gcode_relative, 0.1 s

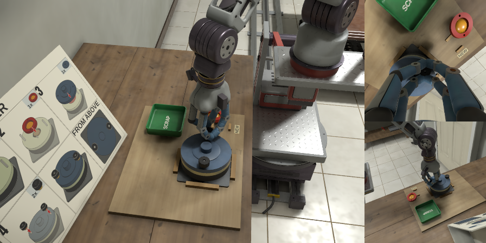R 735 -319 90, 0 1 -100, -68 73 1, 0, tips 19 -3 144, 18 6 146, -18 3 145, -18 -6 146. Base. Camera 1399 -283 720, -73 -11 -67, -15 99 0

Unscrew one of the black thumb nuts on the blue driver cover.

G91 G1 X0.0 Y0.0 Z0.0 A0.0 B0.0 C-3.5 S0.1
M100 (thumb) 0.0 -13.2 4.2
M100 (index) 0.0 19.0 7.1
M100 (middle) 0.0 18.1 7.0
M100 (ring) 0.0 -18.1 7.0
